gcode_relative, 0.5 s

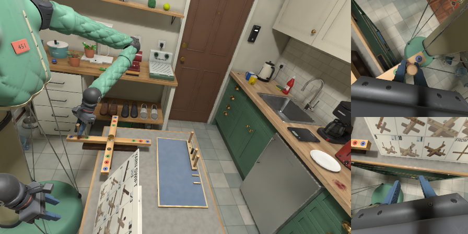R 365 -416 136, 48 22 -85, 42 -91 0, 50. L 301 18 116, -27 -34 -90, -78 62 0, 20. Camera 613 -803 872, 17 81 -57, 98 -6 21

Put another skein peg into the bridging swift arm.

T2 G91 G1 X-0.6 Y0.4 Z26.0 A0.0 B0.0 C0.0 S28.8
